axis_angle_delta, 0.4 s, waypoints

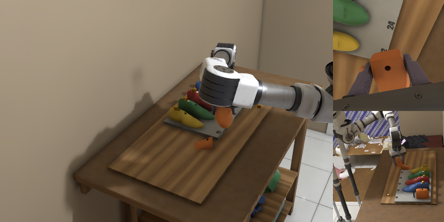R 635 -139 115, -1 1 -100, -90 -43 0, 55. Base. Camera 199 1065 928, 41 -74 -54, -89 -46 -4

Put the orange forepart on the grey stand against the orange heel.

position: 4.0 -11.3 0.9; rotation: -0.01 -0.01 1.00 25.3; gripper: 4.5
base: 0.0 0.0 0.0
